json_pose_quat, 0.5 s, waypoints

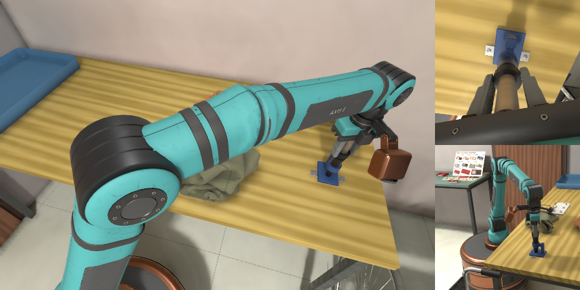R 509 -674 127, 0 0 -100, 23 -97 0, 37. Base. Camera 39 -353 653, 66 6 -75, 10 -100 1
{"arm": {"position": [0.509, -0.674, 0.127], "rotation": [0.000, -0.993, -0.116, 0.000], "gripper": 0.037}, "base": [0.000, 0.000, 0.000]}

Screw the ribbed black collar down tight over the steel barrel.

{"arm": {"position": [0.509, -0.674, 0.128], "rotation": [0.001, -0.994, 0.106, 0.000], "gripper": 0.031}}
